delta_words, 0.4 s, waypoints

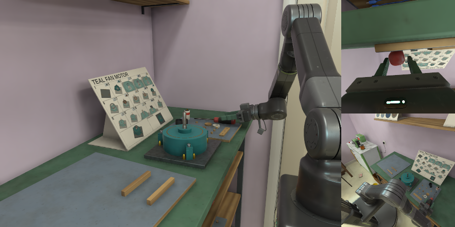R 245 356 1146, -86 24 45, -46 0 -89, 52. Base. Camera 403, -1 28 96, 100 3 0

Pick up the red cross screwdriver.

R left 3 down 18 away 1 ccw 1 B500500500
